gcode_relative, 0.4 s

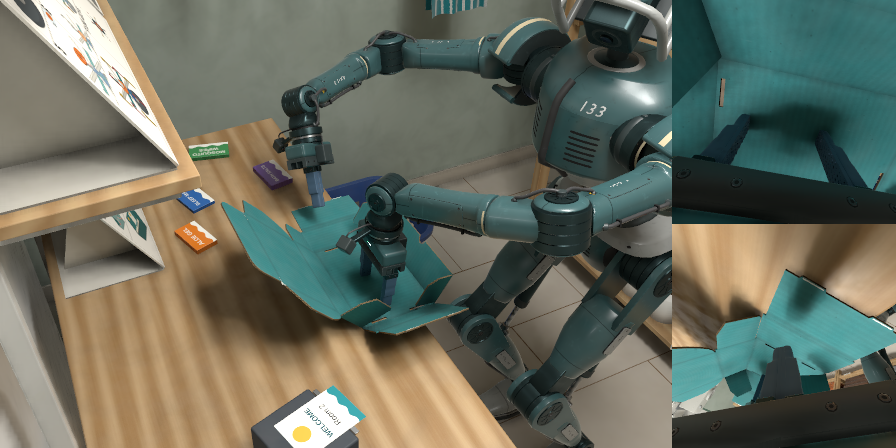R 544 -207 917, 10 60 -79, -76 -47 -45, 0. L 529 25 876, 9 0 -100, -3 -100 0, 79. Base. Camera 996 892 1840, -31 -70 -64, -91 42 -2

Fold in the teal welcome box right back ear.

T1 G91 G1 X83.1 Y-3.3 Z-19.3 A5.0 B1.2 C-5.7 S0.0
T2 G91 G1 X0.0 Y0.0 Z0.0 A0.0 B0.0 C0.0 S79.9
